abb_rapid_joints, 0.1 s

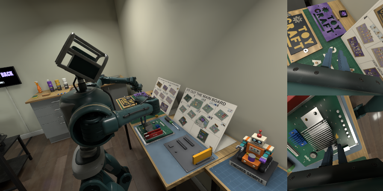R joints 84 -14 -104 73 -92 77 -167, 370 159 49, 0 0 -100, -97 24 0, 14. L joints 116 79 -123 105 -129 74 84, 488 531 188, 42 52 -75, 77 -64 0, 18. Torso joints 437. Base. Camera 110 -732 643, 29 89 -36, 92 -36 -13
T_ROB_R: MoveAbsJ [84.1,-14.4,-103.7,73.4,-92.1,76.5,-167.1], vmax, fine, tool0;
T_ROB_R: g_MoveTo 14.4;
T_ROB_L: MoveAbsJ [116.0,78.9,-123.0,105.3,-129.4,74.2,84.5], vmax, fine, tool0;
T_ROB_L: g_MoveTo 17.8;
Set_torso [436.9];
Set_base [0.0,0.0,0.0];

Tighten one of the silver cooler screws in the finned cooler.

T_ROB_R: MoveAbsJ [83.4,-14.7,-104.2,72.8,-92.5,76.0,-167.7], vmax, fine, tool0;
Set_base [0.1,-0.1,0.0];
